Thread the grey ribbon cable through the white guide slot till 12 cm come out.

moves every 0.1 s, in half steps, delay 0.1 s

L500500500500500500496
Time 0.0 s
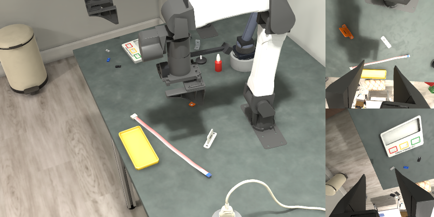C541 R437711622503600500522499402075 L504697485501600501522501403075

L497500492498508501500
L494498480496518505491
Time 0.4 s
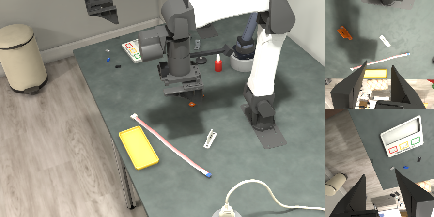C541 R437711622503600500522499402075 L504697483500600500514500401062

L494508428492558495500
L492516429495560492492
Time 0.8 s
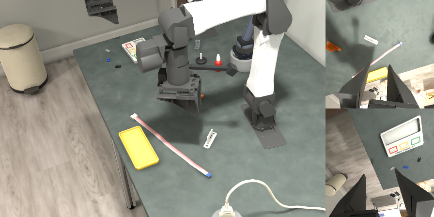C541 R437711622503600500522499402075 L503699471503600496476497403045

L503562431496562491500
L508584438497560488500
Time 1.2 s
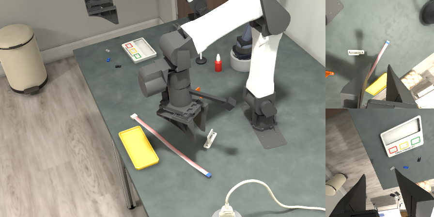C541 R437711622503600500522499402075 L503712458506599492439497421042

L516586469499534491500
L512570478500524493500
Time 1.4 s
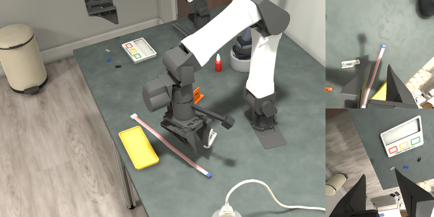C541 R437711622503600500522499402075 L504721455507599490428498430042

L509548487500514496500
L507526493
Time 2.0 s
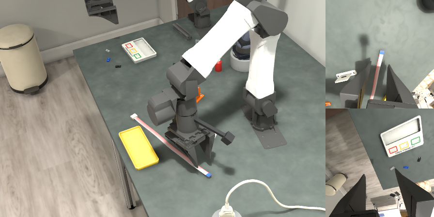C541 R437711622503600500522499402075 L505728453508599489423499436038

L498532501497500492500
L497540499
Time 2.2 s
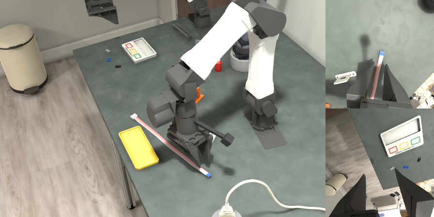C541 R437711622503600500522499402075 L505730453510599489423501436028

L497540499497498495500
L500534500
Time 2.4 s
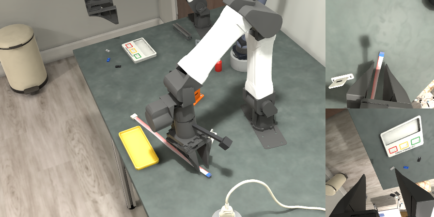C541 R437711622503600500522499402075 L504733453511599489423501436028

L502526499
hold
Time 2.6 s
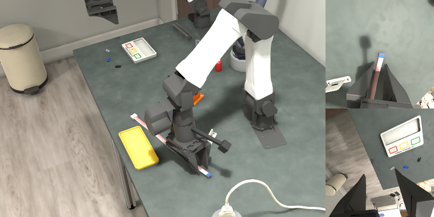C541 R437711622503600500522499402075 L504736453511599488423501436028

hold
L503508501501500497482
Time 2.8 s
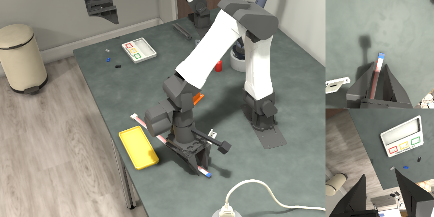C541 R437711622503600500522499402075 L504736452511599488423501436028

hold
L502508499
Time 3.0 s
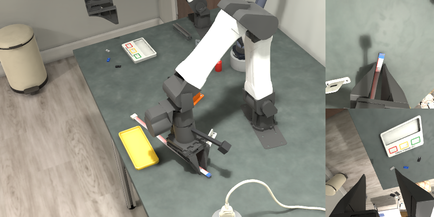C541 R437711622503600500522499402075 L504736452511599488423501436012

L502508499499500498497
hold
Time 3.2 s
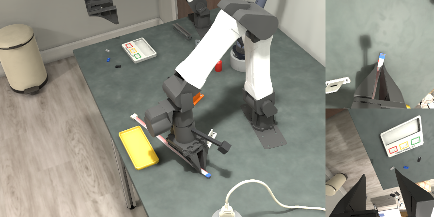C541 R437711622503600500522499402075 L504736452511599488423501436011

hold
L489492502502498499500
L473478510502492499500
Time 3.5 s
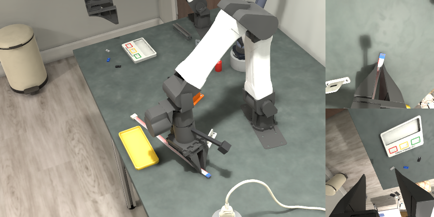C541 R437711622503600500522499402075 L504736453511599488423501436011

L457472523501484502500
L448476538500478504500
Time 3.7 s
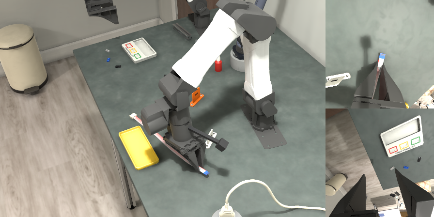C541 R437711622503600500522499402075 L501734454513599489426502433011

L451484553502472506500
L459492562502468506500
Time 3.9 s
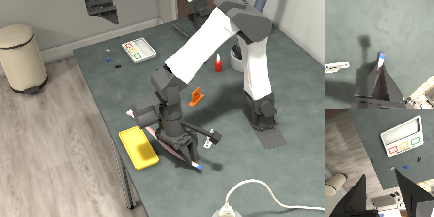C541 R437711622503600500522499402075 L497732458512599490431501428011

L475496573503468505500
L489500583503470505500
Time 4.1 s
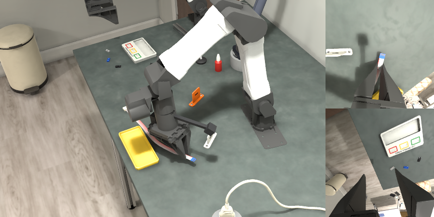C541 R437711622503600500522499402075 L493731464510599492439500420011

L503506593503472505500
L515510597502476506500
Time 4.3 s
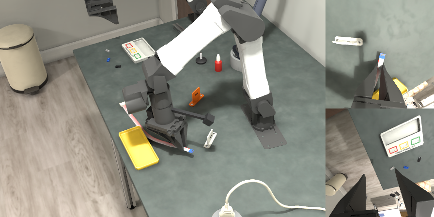C541 R437711622503600500522499402075 L492731472510599493448499415011

L530510583502482506500
L536508560
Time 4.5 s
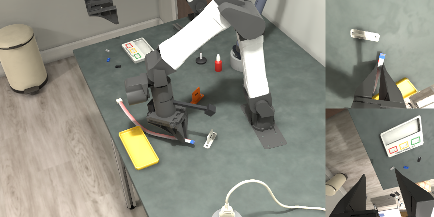C541 R437711622503600500522499402075 L494733481508599494454499411011

L534506535
L528504518
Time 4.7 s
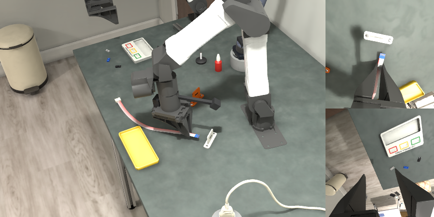C541 R437711622503600500522499402075 L498733486508600495456499410011

hold
L508502505
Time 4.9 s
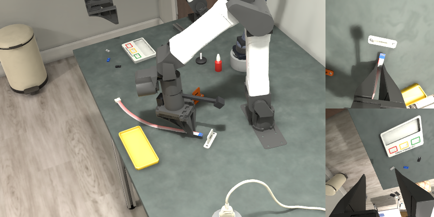C541 R437711622503600500522499402075 L500734487508600495456499410011

hold
hold
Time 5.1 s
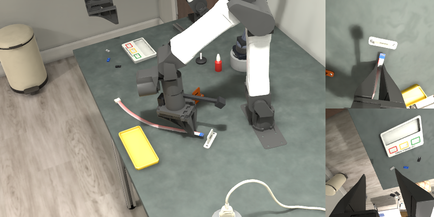C541 R437711622503600500522499402075 L500734487508600495456499410011

hold
L509500499500500500500
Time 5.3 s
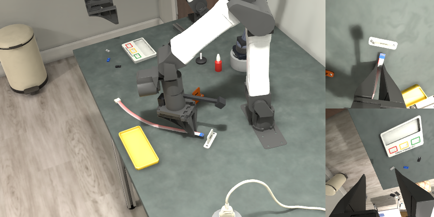C541 R437711622503600500522499402075 L500734487508600495456499410011

L516500495497500499500
L519500493
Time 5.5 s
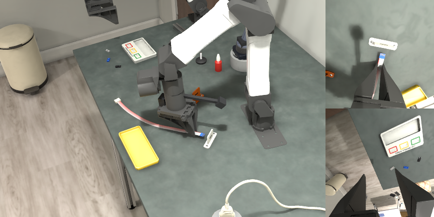C541 R437711622503600500522499402075 L501734487508599495456499410011

L519500493
L513500494
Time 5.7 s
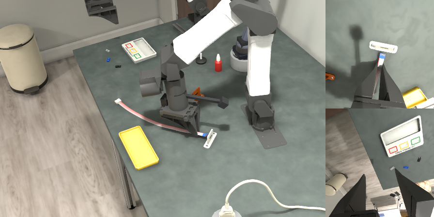C541 R437711622503600500522499402075 L503734486509599494456498410011

hold
L502500496
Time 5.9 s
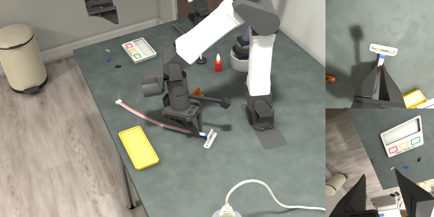C541 R437711622503600500522499402075 L504734486509599494456498410011

hold
hold
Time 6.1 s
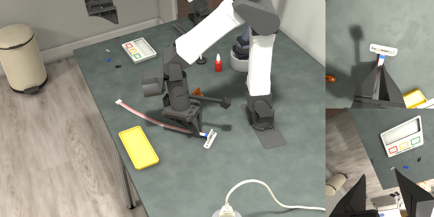C541 R437711622503600500522499402075 L504734486509599494456498410011

L501500494
L502502492
L500502493499500498500
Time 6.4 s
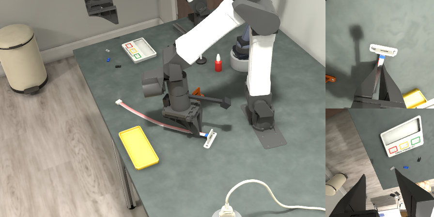C541 R437711622503600500522499402075 L504734486509599494456498410011

hold
L501500497
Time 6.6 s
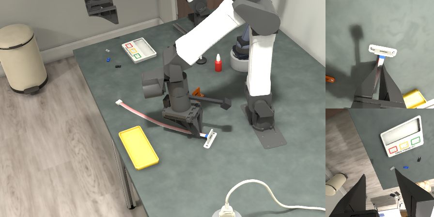C541 R437711622503600500522499402075 L504735485509599494457498410011

L498498497498502501500
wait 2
L505498497
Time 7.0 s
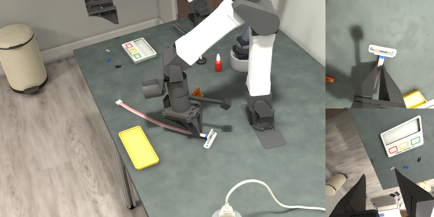C541 R437711622503600500522499402075 L504735485509599494456499410011

L509496496499500498500
L521494491
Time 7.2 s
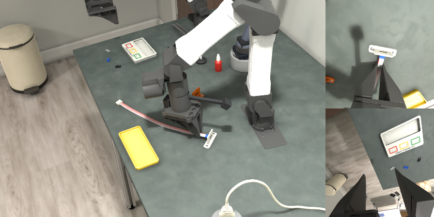C541 R437711622503600500522499402075 L505735485509599494456499410011

L530494483
L535496480
